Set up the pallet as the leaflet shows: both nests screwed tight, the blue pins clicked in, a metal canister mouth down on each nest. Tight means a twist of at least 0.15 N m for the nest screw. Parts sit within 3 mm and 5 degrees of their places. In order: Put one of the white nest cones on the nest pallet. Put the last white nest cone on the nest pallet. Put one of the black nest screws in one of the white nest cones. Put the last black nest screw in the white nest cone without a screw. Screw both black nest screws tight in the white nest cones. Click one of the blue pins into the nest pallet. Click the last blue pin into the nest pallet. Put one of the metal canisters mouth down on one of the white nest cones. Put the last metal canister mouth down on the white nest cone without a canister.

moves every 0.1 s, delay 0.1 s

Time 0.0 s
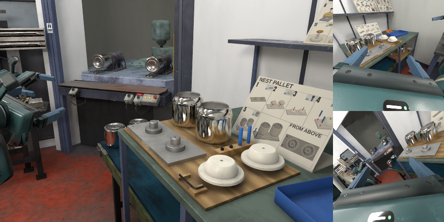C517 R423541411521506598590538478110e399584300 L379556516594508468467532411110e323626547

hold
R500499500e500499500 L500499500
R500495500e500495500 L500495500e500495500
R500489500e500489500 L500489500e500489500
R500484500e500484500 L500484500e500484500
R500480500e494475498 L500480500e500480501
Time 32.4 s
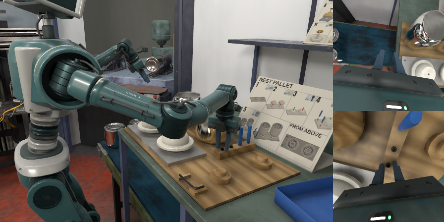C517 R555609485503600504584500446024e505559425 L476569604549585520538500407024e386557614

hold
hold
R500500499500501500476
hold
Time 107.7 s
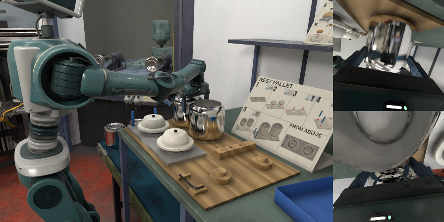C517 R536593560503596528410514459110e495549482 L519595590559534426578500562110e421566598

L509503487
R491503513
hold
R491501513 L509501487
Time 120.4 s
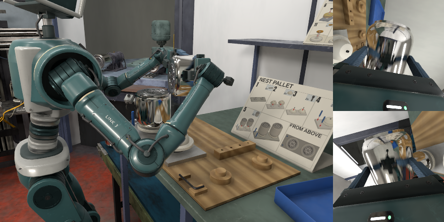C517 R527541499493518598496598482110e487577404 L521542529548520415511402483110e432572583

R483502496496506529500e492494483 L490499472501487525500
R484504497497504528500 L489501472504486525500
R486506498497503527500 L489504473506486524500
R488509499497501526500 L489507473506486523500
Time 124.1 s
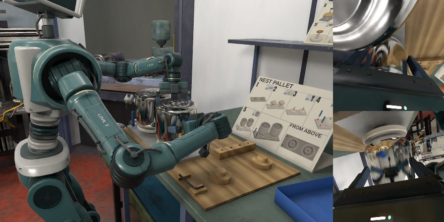C517 R517586483460534585410500457110e479576392 L509585514502597476599501511110e449552569

R507491484e499495495 L500478505
R506485481 L499468501
R506479478 L500462500
R506473479 L500460500e505471499
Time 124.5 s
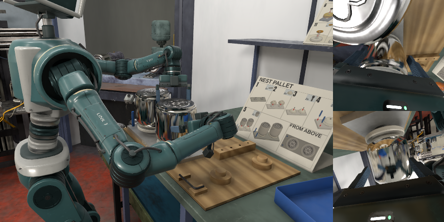C517 R520583477460534585410500457110e478573390 L509576516503597474599500512110e450548571

R504469481 L497461501501500500500e503469501
R502468483 L488462503e498466510
R501469484 L480463504e491463518
R501475487 L477468504e488464519
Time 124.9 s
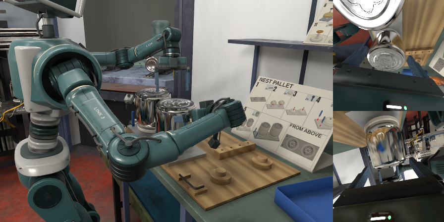C517 R522570468460534585409500458110e479566385 L506558516503597475599500511110e450534573

R501482491 L479476503e490475514
R501491496 L488487502e494490508
R501498499 Le499499502
L500500500
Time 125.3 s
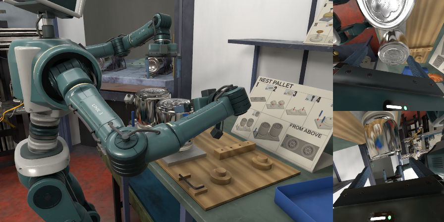C517 R522561463460534585410500457110e479562383 L498548518504597475599499512110e446523579

hold
hold
hold
hold
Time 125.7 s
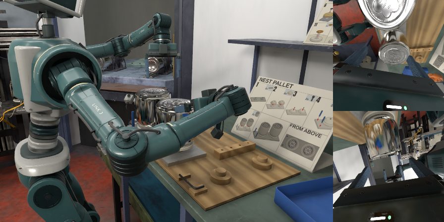C517 R522561463460534585410500457110e479562383 L498547518503597474599500512110e446523579

hold
hold
hold
hold
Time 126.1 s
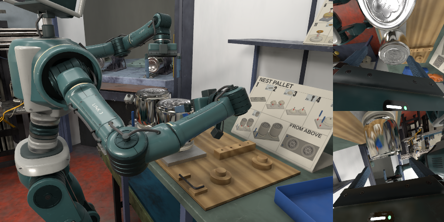C517 R522561463460534585410500457110e479562383 L498548518503597474599500511110e446523579

hold
hold
hold
hold
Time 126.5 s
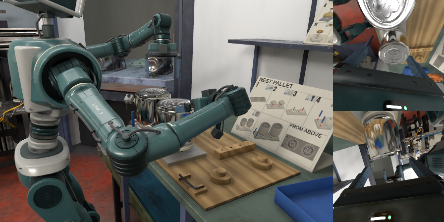C517 R522561463460534585410500457110e479562383 L498548518503597474599500511110e446523579

done
